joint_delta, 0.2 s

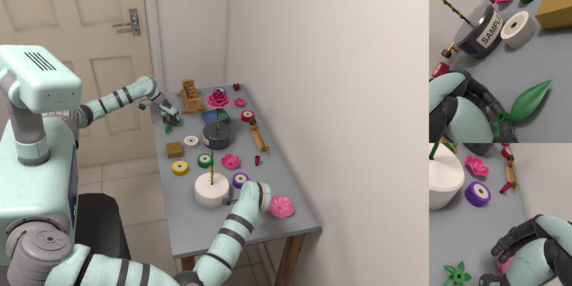R joints 70 31 -44 75 90 -77 9, 607 -30 887, 0 0 -100, 53 85 0, 24, tips 12 21 104, 17 58 105, 4 58 105. L joints 2 53 25 88 102 -88 -17, 418 538 811, 0 0 -100, -91 42 0, 3, tips 15 -27 90, 15 -47 92, 5 -37 58. Torso joints 210. Base. Camera 329 -649 1754, 17 73 -67, 97 -22 1

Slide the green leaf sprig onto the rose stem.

R500500500500500500500501t500500500m499500500 L492541504544530486564498t501498499i501503499m500500500 B500500500
